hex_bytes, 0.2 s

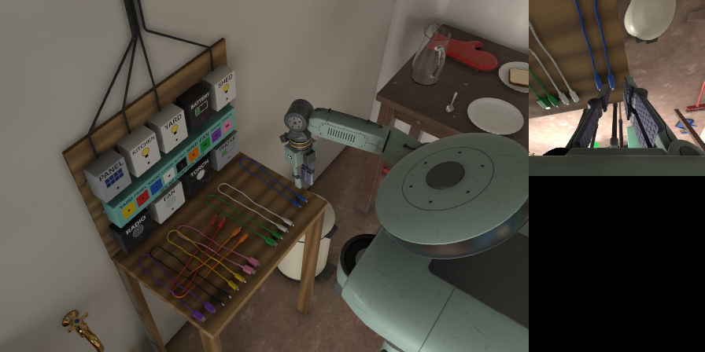R 115 1177 974, 9 99 -11, 78 0 62, 22. Base. Camera 1250, 0 77 64, 100 0 0

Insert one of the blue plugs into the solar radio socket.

7FC7808AA7DE8146F3D0B800800800
